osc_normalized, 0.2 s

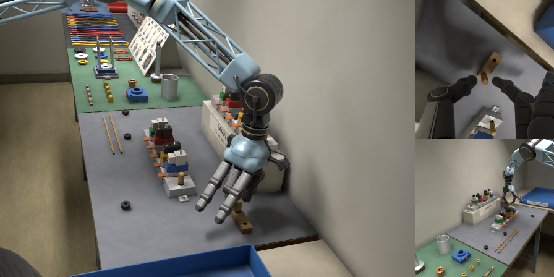R 598 -652 60, -8 -1 -100, -99 -13 8, 32, tips 0 -29 176, 30 124 157, 0 26 178, -30 122 159. Camera -73 -1199 681, 62 63 -47, 74 -66 9

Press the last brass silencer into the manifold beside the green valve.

[-0.002, -0.001, -0.005, 0.000, 0.000, 0.000, 0.58, 0.000, 0.000, 0.000, 0.000, 0.000, 0.000, 0.000, 0.000, 0.000, 0.000, 0.000, 0.000]
